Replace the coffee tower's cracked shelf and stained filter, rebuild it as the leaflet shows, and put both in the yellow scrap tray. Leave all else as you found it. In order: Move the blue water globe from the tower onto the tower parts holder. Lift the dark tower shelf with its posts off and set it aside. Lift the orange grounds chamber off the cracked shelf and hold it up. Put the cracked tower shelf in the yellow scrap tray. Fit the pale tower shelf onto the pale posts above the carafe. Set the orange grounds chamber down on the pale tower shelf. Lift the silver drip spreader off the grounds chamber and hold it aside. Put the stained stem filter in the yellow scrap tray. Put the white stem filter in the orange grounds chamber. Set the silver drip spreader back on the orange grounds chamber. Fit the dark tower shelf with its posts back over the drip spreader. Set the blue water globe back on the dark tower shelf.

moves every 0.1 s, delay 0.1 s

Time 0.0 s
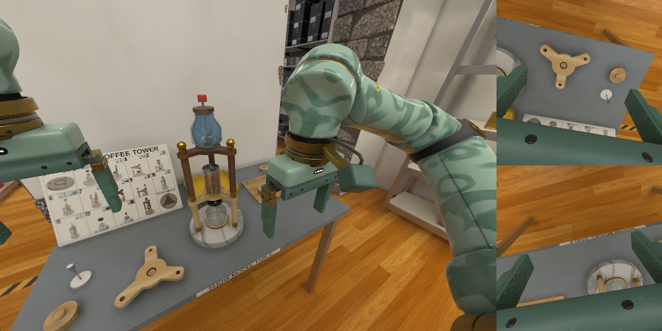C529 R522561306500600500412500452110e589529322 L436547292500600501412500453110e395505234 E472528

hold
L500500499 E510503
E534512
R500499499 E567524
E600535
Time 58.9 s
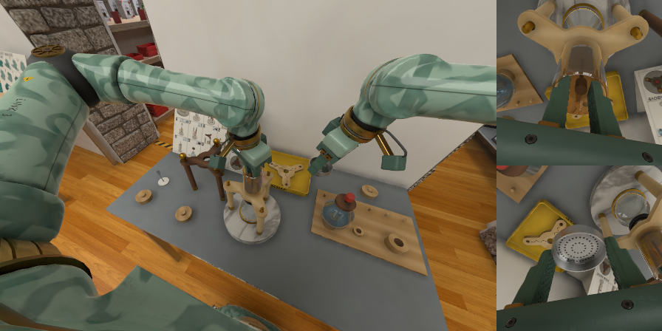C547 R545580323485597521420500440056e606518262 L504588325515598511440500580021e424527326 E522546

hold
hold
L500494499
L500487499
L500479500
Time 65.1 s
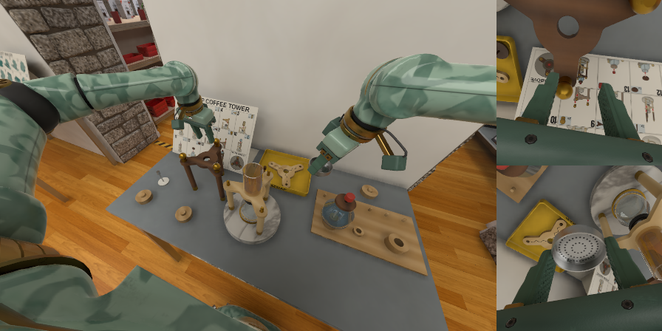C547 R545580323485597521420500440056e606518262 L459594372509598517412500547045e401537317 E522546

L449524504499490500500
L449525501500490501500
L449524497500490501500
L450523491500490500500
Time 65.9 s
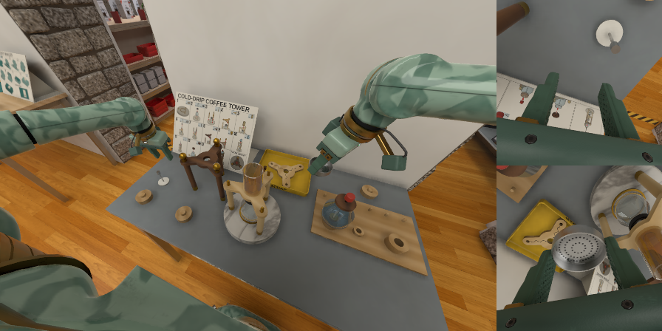C547 R545580323485597521420500440056e606518261 L416615368503598518402500519045e381544298 E522546

L473528491501496500500
L485522494
L494515497
L499507499
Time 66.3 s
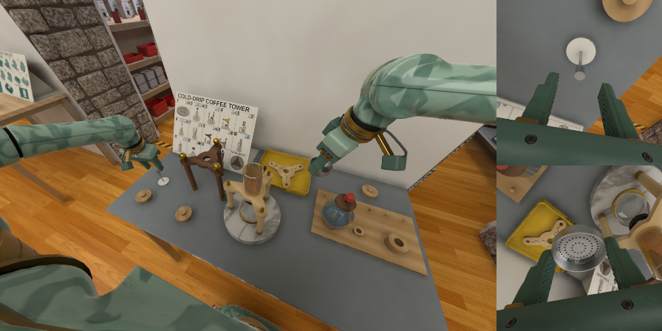C547 R545580323485597521420500440056e606518261 L406625365503598519401500514045e378545293 E522546

hold
hold
L501502502
L502506504
L502510503
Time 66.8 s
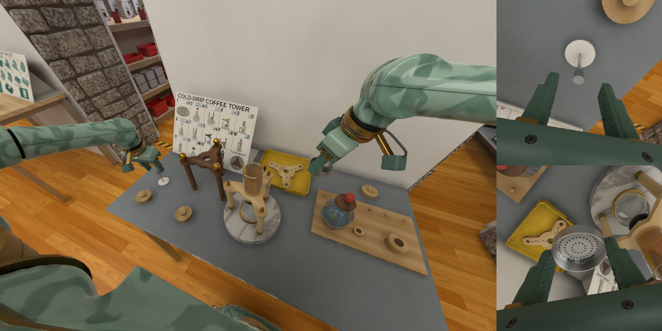C547 R545580323485597521420500440056e606518262 L406627365503598519401500514045e378546294 E522546

L501512501
L500510500
L500507499
L500503499
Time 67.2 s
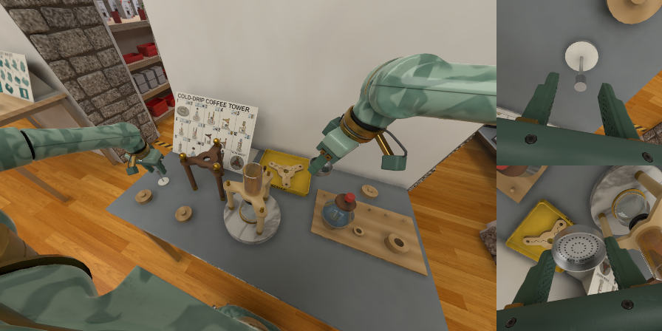C547 R545580323485597521420500440056e606518261 L407632367503598519401500514045e380547296 E522546

hold
hold
L500499500500500500460
L500499500500500500460
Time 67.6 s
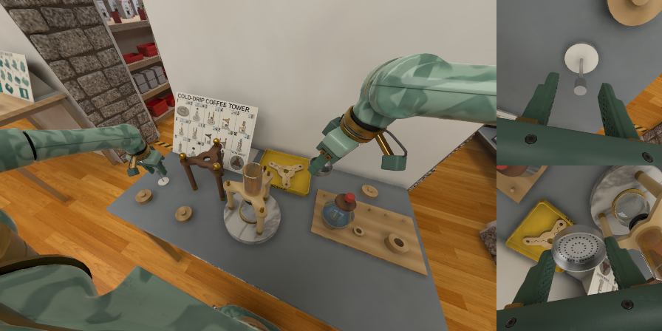C547 R545580323485597521420500440056e606518262 L407633366503598519401500514045e380547296 E522546

L500500500500500500476
hold
L500496499
L501491499
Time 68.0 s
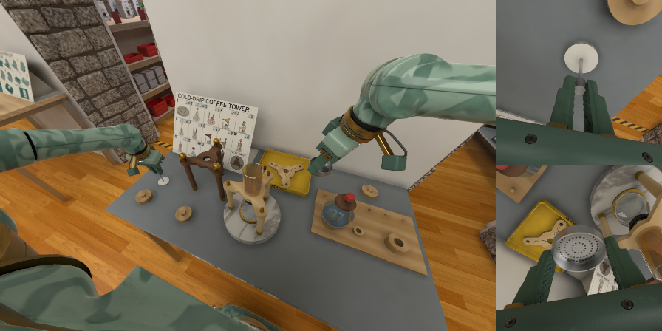C547 R545580323485597521420500440056e606518262 L407633367503598519401500514012e380547296 E522546

L504481496500501500500
L510471492500502500500
L517463487500504500500
L524459481499507500500
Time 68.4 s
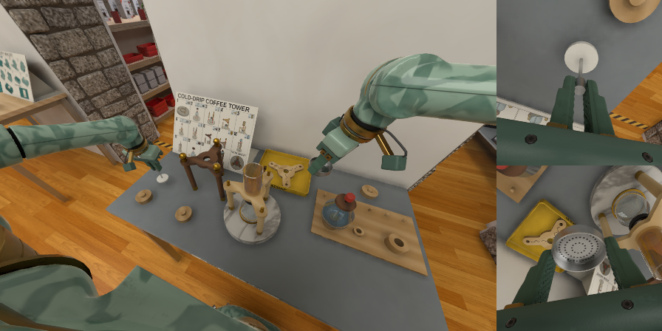C547 R545580323485597521420500440056e606518262 L410623364503598519401500516012e378546293 E522546

L529459478499509500500
L531460476499510499500
L532461475499510499500
L533462474499511500500
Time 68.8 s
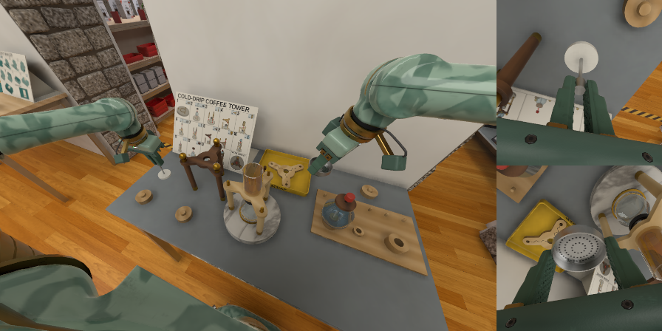C547 R545580323485597521420500440056e606518262 L420608356505598519404500527012e375543288 E522546

L534463474500511500500
L536463475499511500500
L537464476499511500500
L539466477499510499500
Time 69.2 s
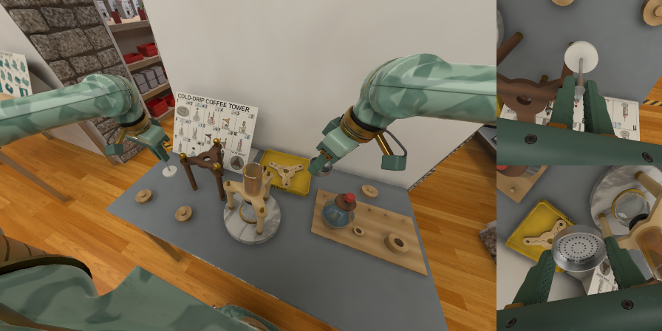C547 R545580323485597521420500440056e606518262 L434592345508598518409499542012e375541289 E522546

L541468479499510499500
L544469480499511500500
L546470482500511500500
L547472484500511499500
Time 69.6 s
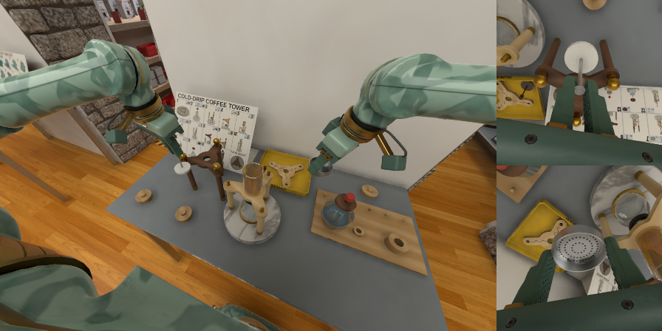C547 R545580323485597521420500440056e606518262 L454577335510598516418499557012e381539298 E522546

L549475486500511499500
L551478488499511500500
L553480490499510500500
L553483492500510499500
